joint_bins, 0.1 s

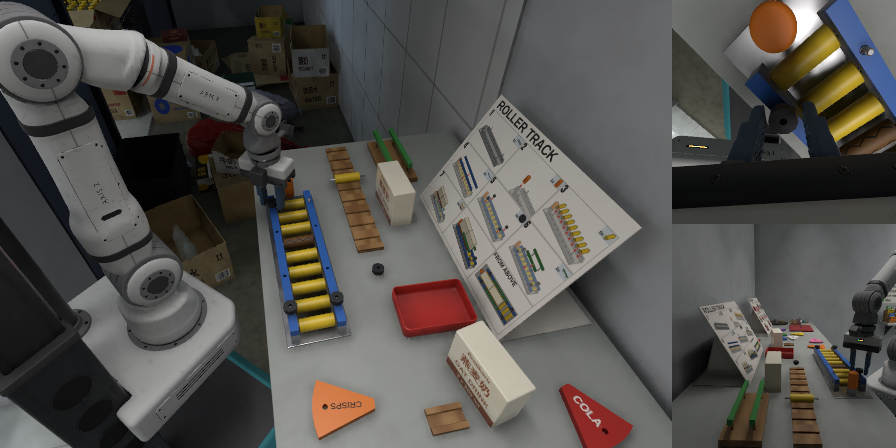R joints 11 -6 135 0 50 158, 362 -58 64, 1 0 -100, 19 -98 0, 33. Torso joints 360. Base. Camera -152 -588 683, 60 41 -69, 56 -83 -1

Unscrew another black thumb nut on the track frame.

128 128 128 128 129 129 32 128 128 128 128
